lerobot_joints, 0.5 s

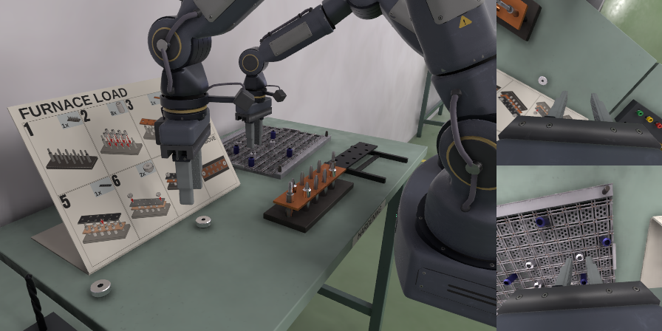R joints -2 60 1 64 -24 60 21, 613 -176 55, 0 1 -100, 9 100 0, 25. L joints -21 30 -38 100 -2 51 12, 459 291 146, 0 0 -100, -40 92 0, 44. Torso joints 572. Base. Camera 100 716 418, 47 -79 -39, -86 -51 -1
{"right_j1.pos": -2.1, "right_j2.pos": 59.7, "right_j3.pos": 0.9, "right_j4.pos": 63.9, "right_j5.pos": -23.9, "right_j6.pos": 59.8, "right_j7.pos": 20.6, "right_grip.pos": 23, "left_j1.pos": -20.6, "left_j2.pos": 30.2, "left_j3.pos": -37.7, "left_j4.pos": 100.0, "left_j5.pos": -1.8, "left_j6.pos": 50.7, "left_j7.pos": 12.0, "left_grip.pos": 40, "t1.pos": 571.9, "forward.pos": 0.0, "left.pos": 0.0, "turn_left.pos": 0.0}

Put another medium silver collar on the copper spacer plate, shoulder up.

{"right_j1.pos": -1.8, "right_j2.pos": 62.4, "right_j3.pos": 0.2, "right_j4.pos": 64.1, "right_j5.pos": -24.5, "right_j6.pos": 56.2, "right_j7.pos": 21.3, "right_grip.pos": 0, "left_j1.pos": -20.6, "left_j2.pos": 30.2, "left_j3.pos": -37.7, "left_j4.pos": 100.1, "left_j5.pos": -1.8, "left_j6.pos": 50.7, "left_j7.pos": 12.0, "left_grip.pos": 40, "t1.pos": 572.0, "forward.pos": 0.0, "left.pos": -0.1, "turn_left.pos": 0.0}
